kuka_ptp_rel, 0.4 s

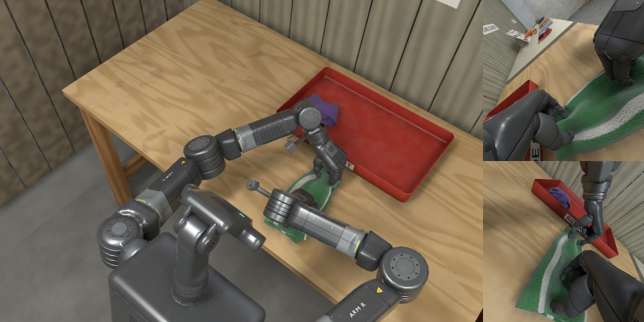R joints 109 18 -95 114 57 -89 98, 482 14 821, 0 0 -100, 100 1 0, 29, tips 14 8 124, 16 61 126, 7 44 74, -10 40 66, -21 39 60. L joints 93 10 -63 48 96 -80 -56, 644 14 823, 0 0 -100, -1 100 0, 17, tips 14 -22 125, 15 -63 126, 6 -44 74, -10 -40 66, -21 -39 59. Torso joints 145. Base. Camera -126 -295 1968, 46 38 -80, 64 -77 0

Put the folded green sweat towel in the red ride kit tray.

R: PTP_REL {A1 1.77, A2 0.14, A3 2.16, A4 0.15, A5 2.56, A6 -1.44, A7 -1.02}
R: GRIP(21.5)
R: SET_index({index_x 0.6, index_y -5.3, index_z -0.3})
L: PTP_REL {A1 1.65, A2 0.01, A3 0.67, A4 0.47, A5 0.18, A6 -1.49, A7 1.35}
L: GRIP(0.1)
L: SET_thumb({thumb_x 1.6, thumb_y -12.6, thumb_z -3.5})
L: SET_index({index_x 2.9, index_y 12.4, index_z -4.3})
L: SET_middle({middle_x 0.0, middle_y 0.3, middle_z -1.1})
L: SET_ring({ring_x 0.1, ring_y -0.1, ring_z -1.2})
